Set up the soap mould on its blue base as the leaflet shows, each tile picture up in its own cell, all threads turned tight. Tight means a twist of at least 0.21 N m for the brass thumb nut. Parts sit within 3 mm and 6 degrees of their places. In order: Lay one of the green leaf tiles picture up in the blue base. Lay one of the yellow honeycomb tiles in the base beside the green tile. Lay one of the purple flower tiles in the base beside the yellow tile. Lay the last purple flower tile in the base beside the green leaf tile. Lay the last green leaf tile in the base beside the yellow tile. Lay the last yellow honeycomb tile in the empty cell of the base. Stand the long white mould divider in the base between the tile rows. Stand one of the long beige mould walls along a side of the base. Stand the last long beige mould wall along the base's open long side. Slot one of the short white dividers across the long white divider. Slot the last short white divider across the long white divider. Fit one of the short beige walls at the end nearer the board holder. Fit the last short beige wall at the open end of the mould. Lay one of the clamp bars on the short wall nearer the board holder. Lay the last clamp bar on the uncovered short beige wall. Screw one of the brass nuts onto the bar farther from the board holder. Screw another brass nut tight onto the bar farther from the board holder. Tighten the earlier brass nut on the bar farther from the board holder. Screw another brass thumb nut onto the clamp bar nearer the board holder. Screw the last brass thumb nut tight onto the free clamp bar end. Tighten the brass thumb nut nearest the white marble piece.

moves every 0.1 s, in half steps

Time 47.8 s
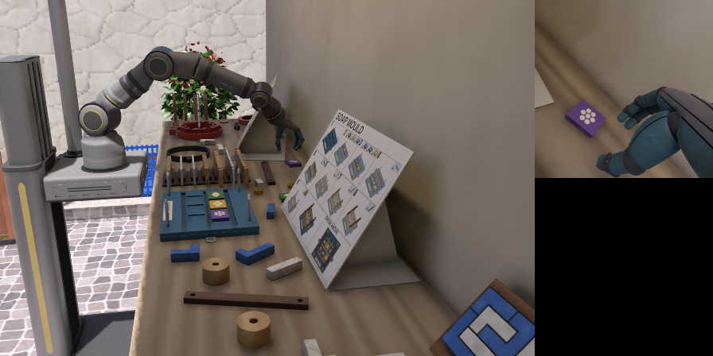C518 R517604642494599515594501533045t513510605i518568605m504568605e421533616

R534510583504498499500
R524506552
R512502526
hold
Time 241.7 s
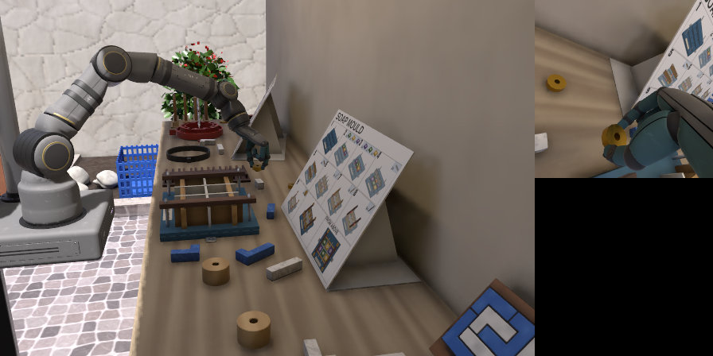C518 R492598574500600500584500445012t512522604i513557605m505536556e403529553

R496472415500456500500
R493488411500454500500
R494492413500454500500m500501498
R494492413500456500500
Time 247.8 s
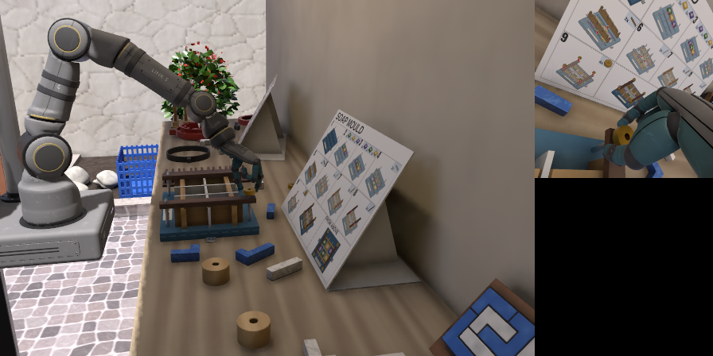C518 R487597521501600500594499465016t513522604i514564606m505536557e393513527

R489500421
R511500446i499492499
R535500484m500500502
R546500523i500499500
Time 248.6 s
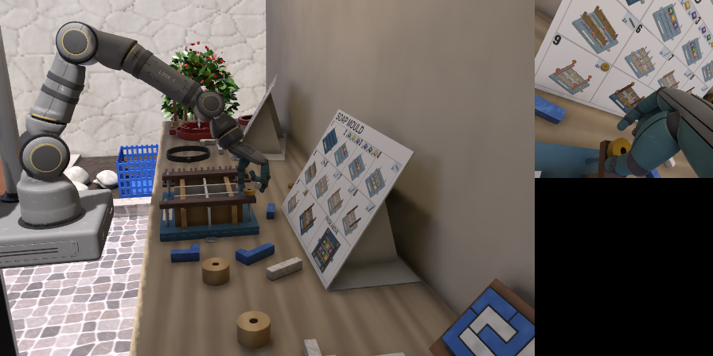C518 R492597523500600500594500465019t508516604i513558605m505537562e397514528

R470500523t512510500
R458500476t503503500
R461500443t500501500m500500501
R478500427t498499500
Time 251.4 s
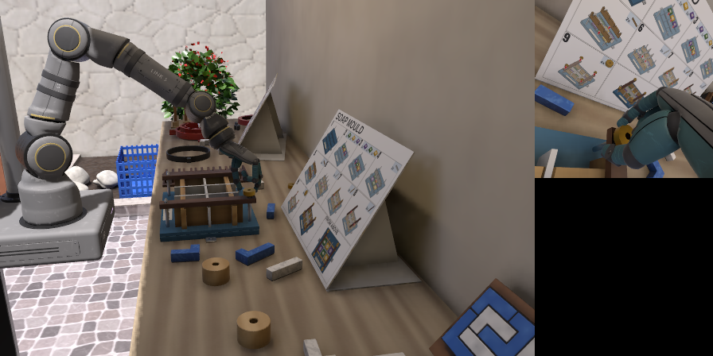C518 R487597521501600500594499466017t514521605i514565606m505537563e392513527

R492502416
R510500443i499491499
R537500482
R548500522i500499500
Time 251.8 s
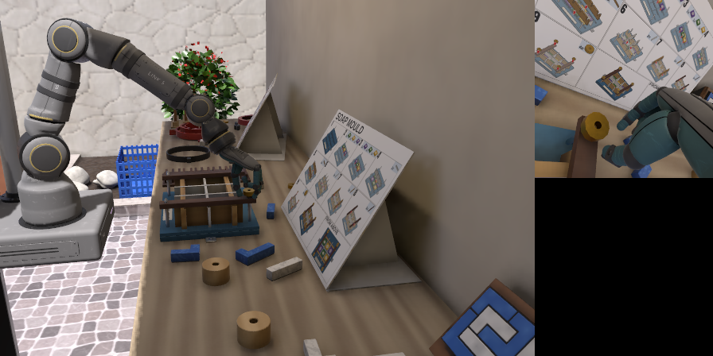C518 R489597512500600500594500465014t513521605i513558605m505537563e394513525

R541502555
R522500573
R507500578
R491498561t513507501
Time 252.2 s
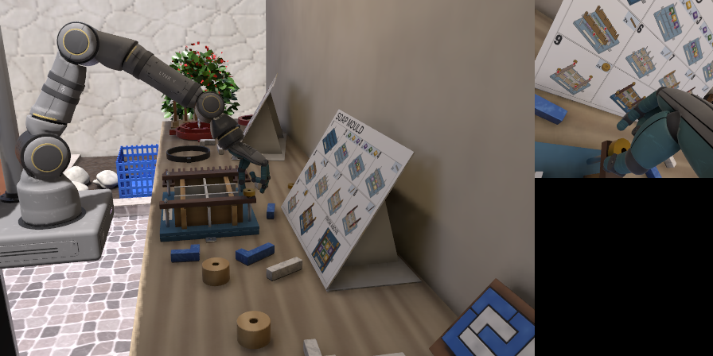C518 R492597523500600500594500465019t509516605i513558605m505537563e397515529

R469500519t511510499
R456500477t503503500
R459500443t500501500
R478500427t498499500
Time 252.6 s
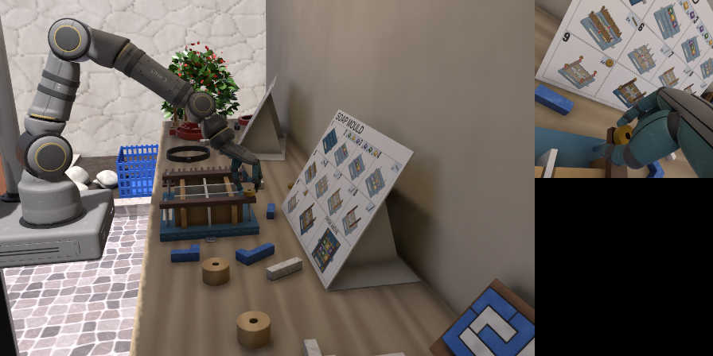C518 R487597521501600500594499466017t514521605i515565606m505537563e392513528

R492502418
R512500442i499490499
R537500482i499496499
R546500523i500499500
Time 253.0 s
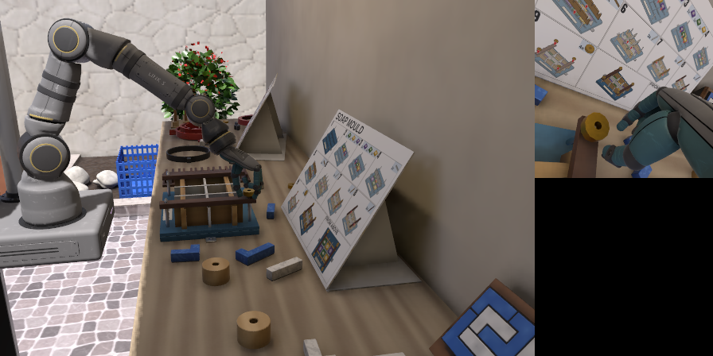C518 R489597512500600500594500465013t513521604i513557605m505537563e394513525

R539500555i500501500
R522500571
R507498578
R491498561t513508501
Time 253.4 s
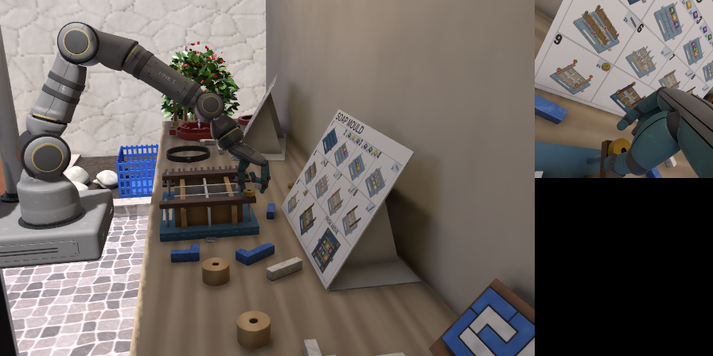C518 R492597523500600500594500465019t509516605i513558605m505537563e397515529

R470500521t511510500
R458500476t503503500
R461500441t499500500
R479500431
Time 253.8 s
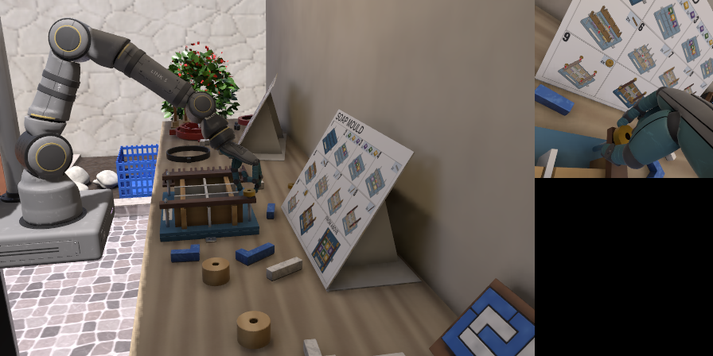C518 R487597521501600500594499465017t514521605i514565606m505537563e392513528

R495502431
R505502456i499491499
R510500481
Ri500499500
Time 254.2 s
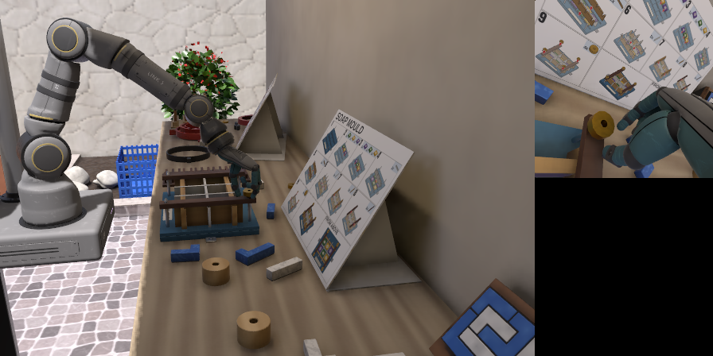C518 R487598513500600500594500465014t513521605i513558605m505537563e393513525

hold
hold
R518500500
R532500505
R539500530
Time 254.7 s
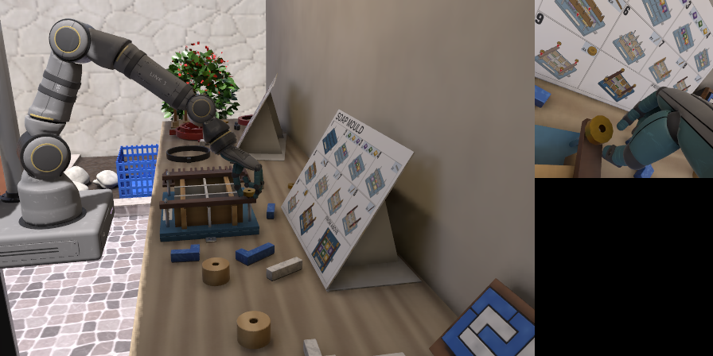C518 R489597513500600500594500465014t513521605i513558606m505537563e395513526

R529500559
R514500575
R500498574t510506500
R479500537t512511500
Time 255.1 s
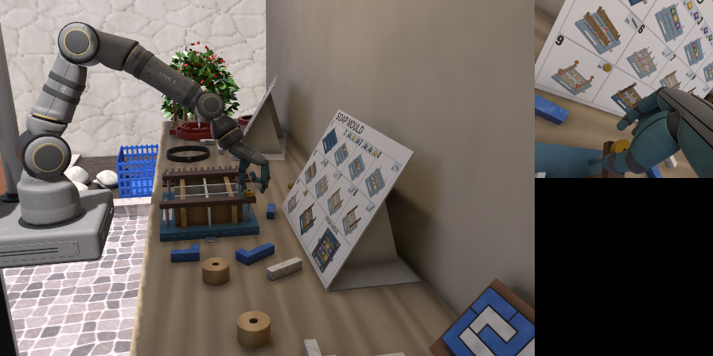C518 R492598524500600500594500465018t510517605i513558606m505537563e397515530

R459500499t504505500
R456500456t501501500
R467500433t499499500
R487500421
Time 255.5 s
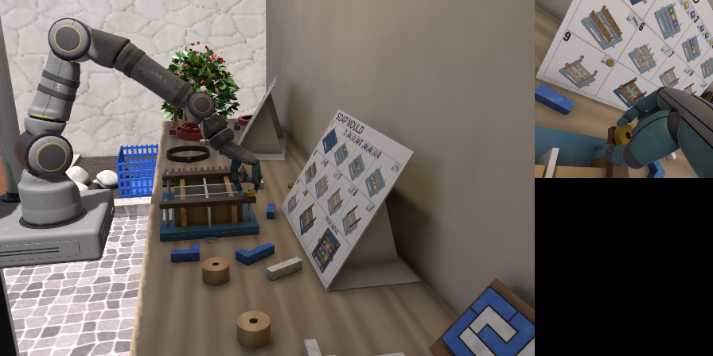C518 R487597521501600500594499466017t514521605i515565606m505537563e392512528

R500502424t499499500i498492499
R524500462i499491499
R543500501i499497499
R545500539i500500499
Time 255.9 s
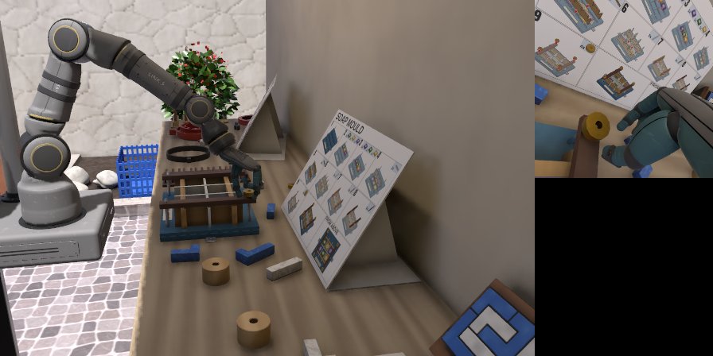C518 R489598512500600500594500465014t513520605i513557605m505537563e395513526

R533500567i500501500
R515500577
R500500574t509505500
R480500539t511511500
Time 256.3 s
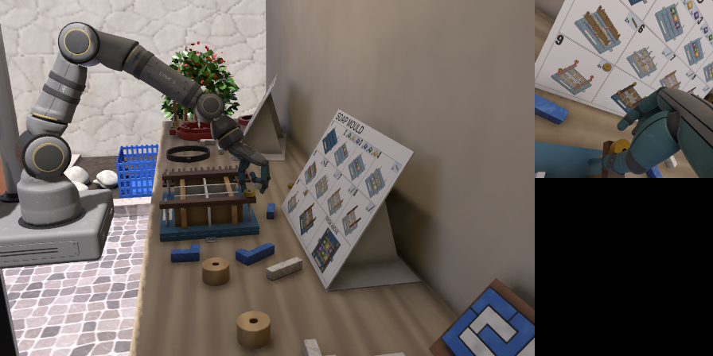C518 R492598524500600500594500465018t510517605i513558605m505537563e397515531

R459500499t505505500
R456498458t501501500
R467500433
R487500421t499499500
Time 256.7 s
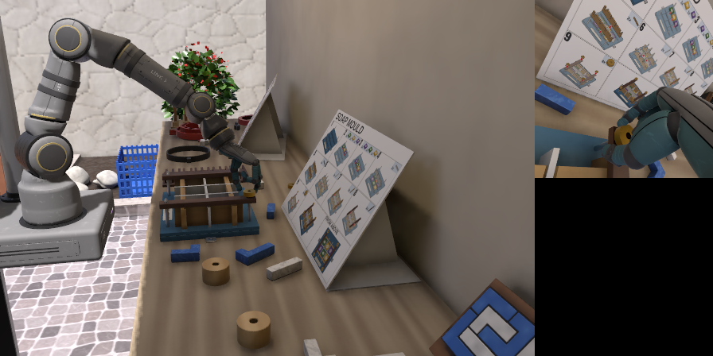C518 R487597521501600500594499466017t513521604i514565606m505537563e392513528

R500502422i499492499
R524500462i500491499
R543500501i500498500
R546500541
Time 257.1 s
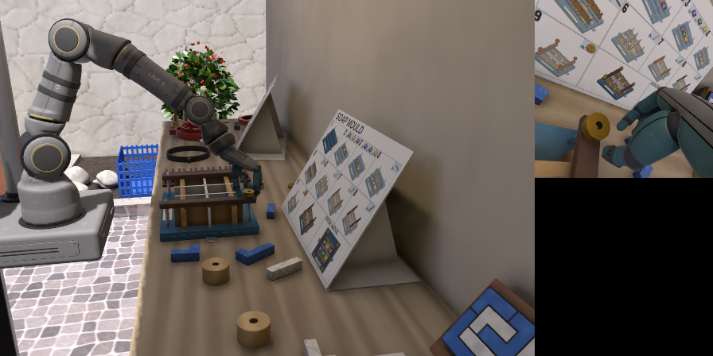C518 R489598512500600500594500465014t513521604i513557605m505537563e395513526

R532500565
R510500567
R498500558t509505501
R495500532t512511500
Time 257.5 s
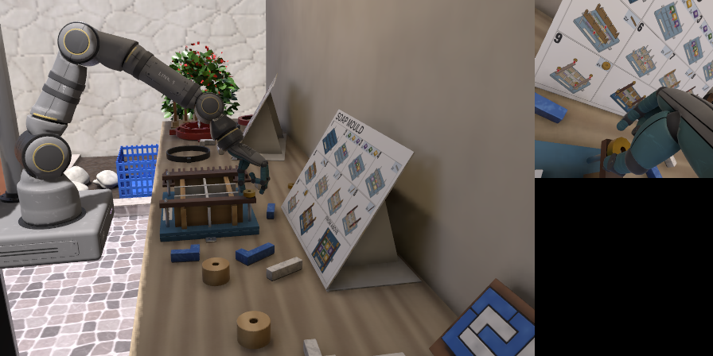C518 R492598522500600500594500465018t509516605i513558606m505537563e397515530

Rt506506500
Rt502501500
hold
Rt499499500
R500496500t499498500i500502500
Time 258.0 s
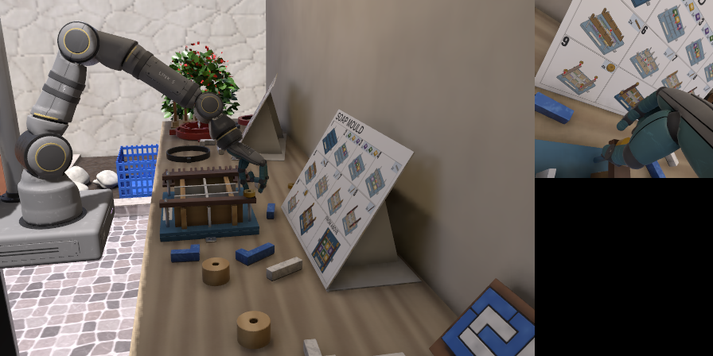C518 R491598524500600500594500465014t514521605i513558606m505537563e396515531

R499476496500498500500t499494500i500505500
R496456491500494500500t499495500i500505500
R485448470500482500500
R474460448500470500500
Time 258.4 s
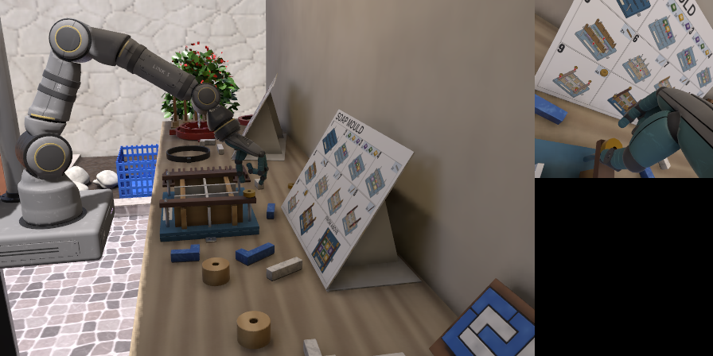C518 R490591521500600500596500470021t513516605i513563606m505537563e393513528

R466486430500460500500
R462508420500454502500
R460522419500452502500
R460526419500450500500
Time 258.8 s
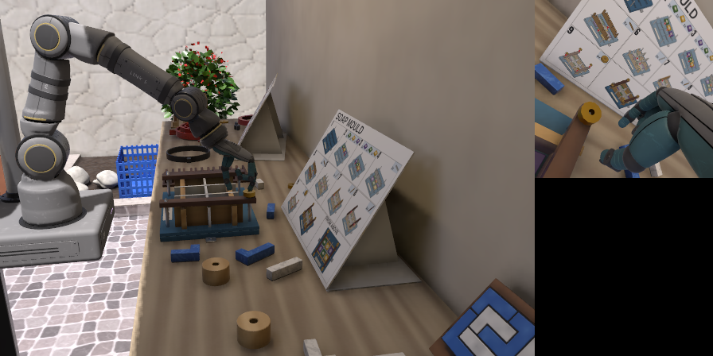C518 R483592508499600500600501496021t513516605i513563606m505537563e388510518

R460528419500450500500
R462528418500450498500
R462528418500450500500
R462528420500450498500
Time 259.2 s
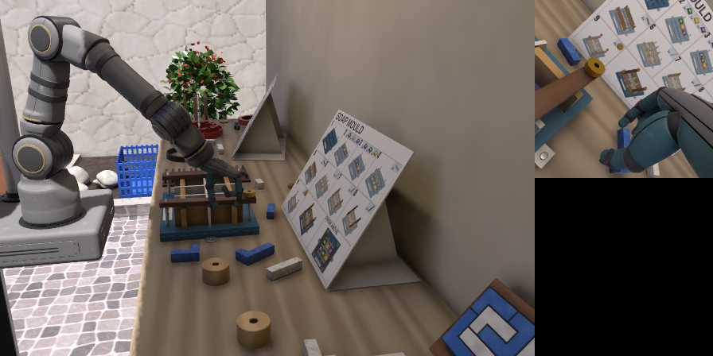C518 R476597494500600500597500526021t513516605i513563606m505537563e390511513

R462526420500450500500
R462528420500452500500
R462528420500452500500e547524463
R464526426500456500500
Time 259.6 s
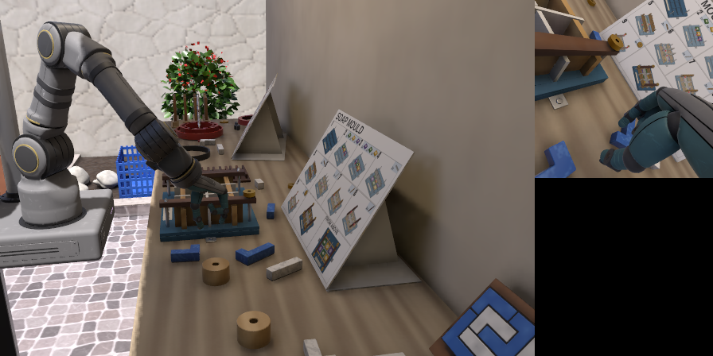C518 R470602480500600500585500552021t513516605i513563606m505537563e396514507

R471520441500464500500
R479516458500474500500
R489510476500484500500
hold
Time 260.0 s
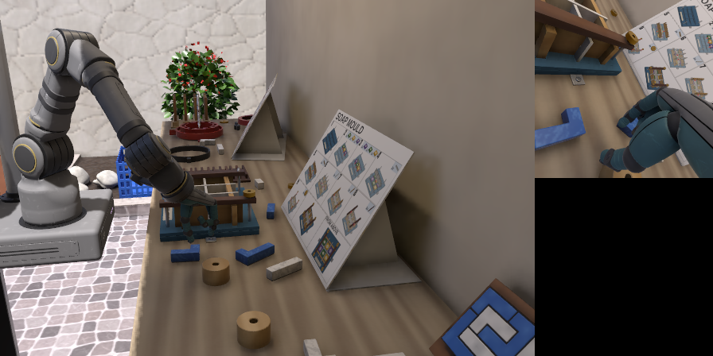C518 R466605473500600501576499565021t513516605i513563606m505537563e401518502

R500500498
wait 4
R502500502
hold
hold
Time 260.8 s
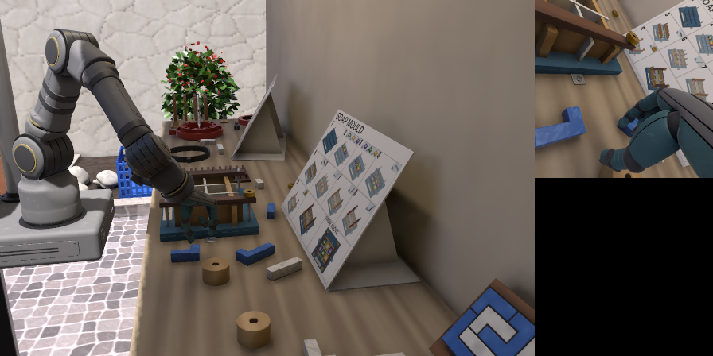C518 R466605473500600500576500565021t513516605i513563606m505537563e402518501

B499498500
B497490500
B494479500
B490466500
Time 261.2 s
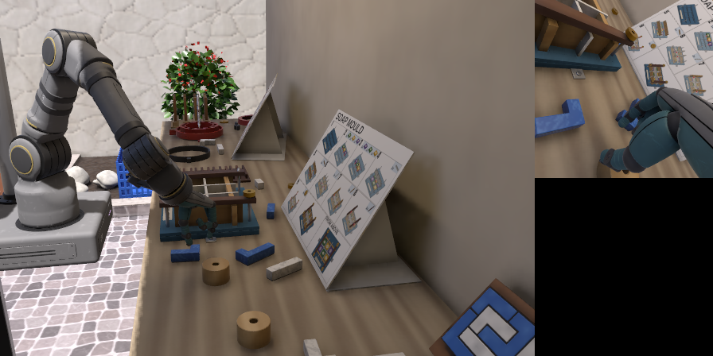C518 R466605468500600500576500565021t513516605i513563606m505537563e401518498

B487456499
B484447499
R500500498 B482441499
B480436500
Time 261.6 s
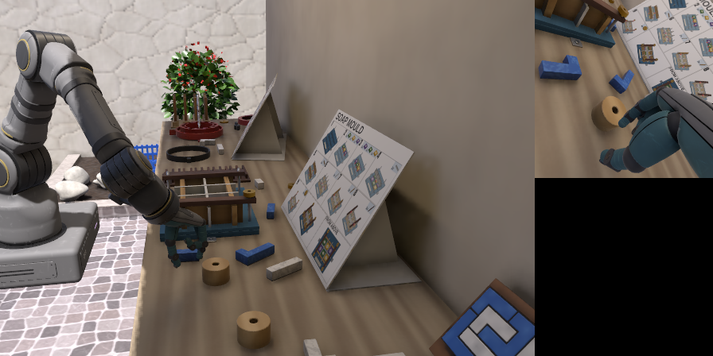C518 R463605445500600500576500565021t513516605i513563606m505537563e399518477

B479433500
B479431499
B480433499
B481437499
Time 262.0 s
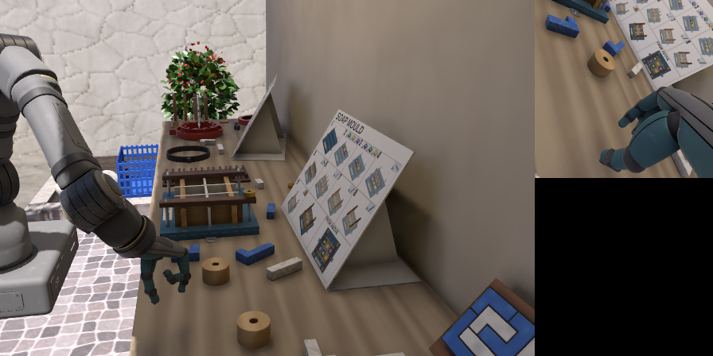C518 R460605416500600500576499565021t513516605i513563606m505537563e396518449

B483443500
B485450500
B488459500
B491470499
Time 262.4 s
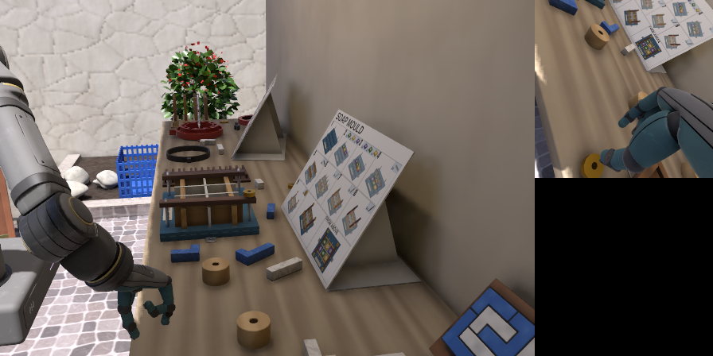C518 R458605396500600501576499565021t513516605i513563606m505537563e393518427

B494482499
hold
hold
hold
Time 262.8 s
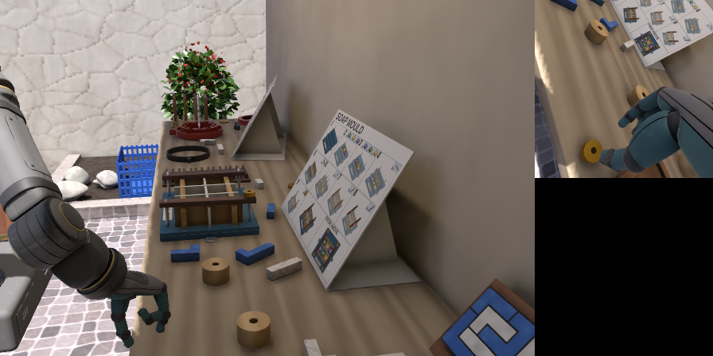C518 R457605393500600500576500565021t513516605i513563606m505537563e393518422

hold
hold
R502516498t500497500i500502500
R501534496i500503500
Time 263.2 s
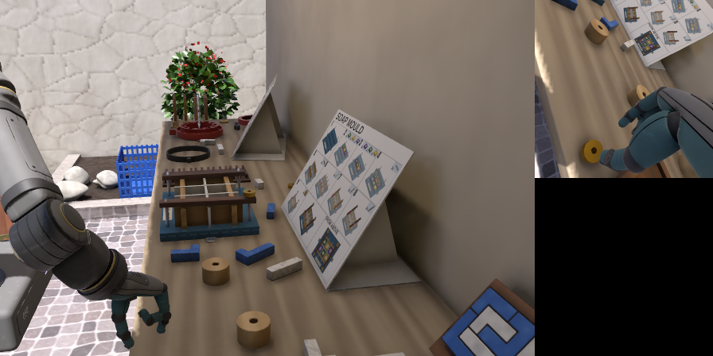C518 R457606393500600500576500565023t513515605i513564606m505537563e393518422

R502558491
R502568489
R502564491
R502548498
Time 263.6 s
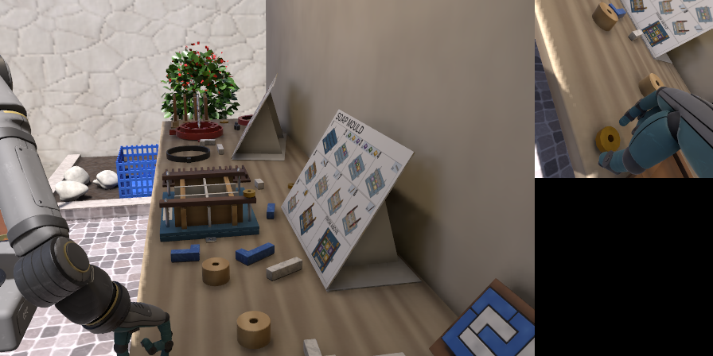C518 R457617392500600500576500565025t513513605i513566606m505537563e398522419

R500528500
R500512500
hold
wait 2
Rt500507500i500494500
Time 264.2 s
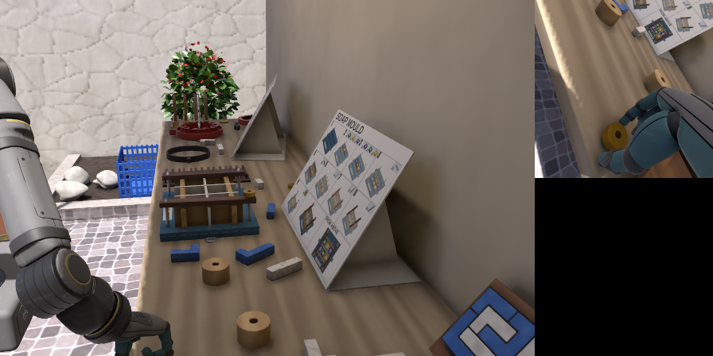C518 R457619392500600500576500565025t513513605i513566606m505537563e399523418

Rt500512500i500488500
Rt500504499i500496499
Rt501510498i501491498m500500498
Rt501514496i501486496m500500497
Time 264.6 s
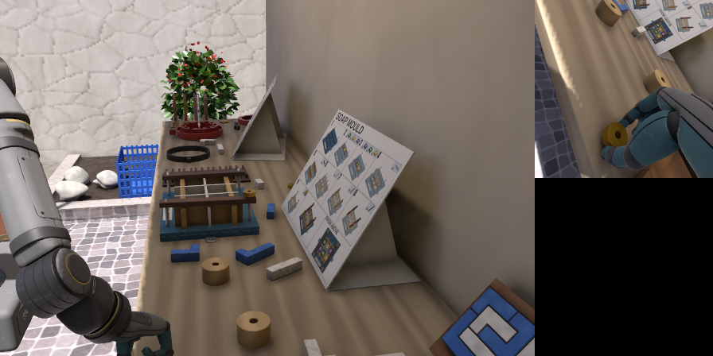C518 R457619392500600500576500565014t513520604i513558605m505537562e399523418

Rt502517496i502484496
R500486500t501516496m500500497
R500466500m500500497
R500436510500496500500
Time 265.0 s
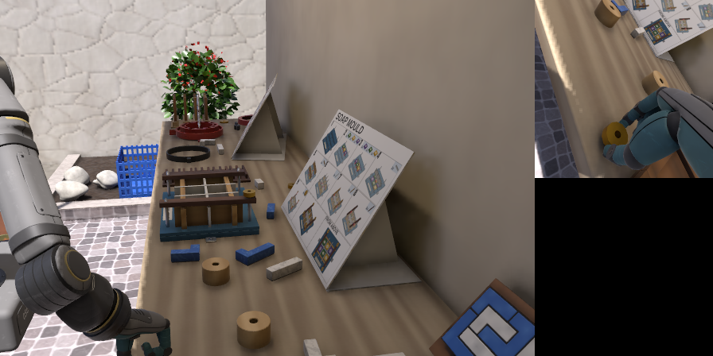C518 R457617392500600500576500565012t513522604i513557605m505537558e398522418

R498410527500488500500m500500497
R495410552500478500500
R490434578500466500500
R488464597500458502500m500500498
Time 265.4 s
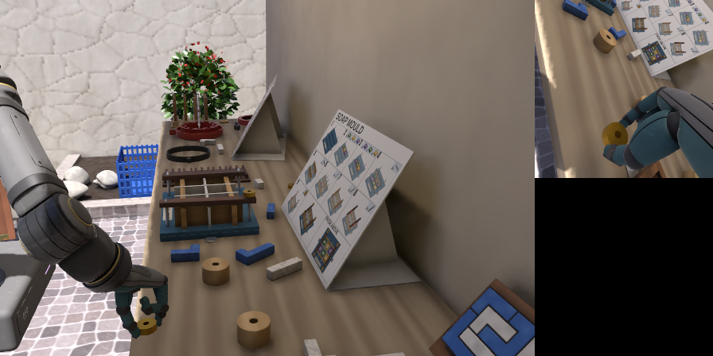C518 R456603399501600500569500572012t512522604i513557605m505537556e391517424

R488482605500452502500
R488488607500452502500
R488490607500452500500m500501498
R486490607500452500500
